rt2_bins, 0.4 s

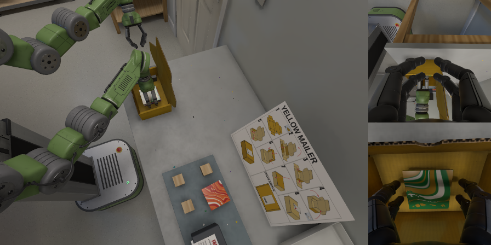R 480 161 29, 1 0 -100, 2 100 0, 113, tips 18 -64 146, 18 64 147, -18 64 147, -18 -64 147. L 513 415 113, -1 -57 -82, 100 -2 0, 16, tips 18 16 146, 18 -16 146, -18 -16 147, -18 16 147. Base. Camera 447 -361 885, 16 34 -93, 93 -36 3

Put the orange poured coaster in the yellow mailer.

0 128 128 152 128 128 128 27 128 128 128 128 128 128 128 128 128 128 128 128 128 128 128 128 128 128 223 128 128 128 128 128 128 128 128 128 128 128 128 128 128 128
